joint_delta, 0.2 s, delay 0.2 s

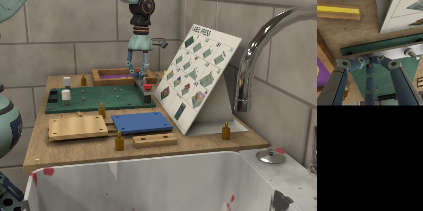R joints -21 34 89 -6 54 155, 486 183 76, -5 -6 -100, -64 -77 8, 7, tips 0 -11 145, 10 6 146, -11 6 146. Torso joints 268. Base. Camera 266 -1184 391, 20 93 -30, 98 -21 1

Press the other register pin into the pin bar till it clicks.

R500495501501505499493t500505498i489494494m511494493
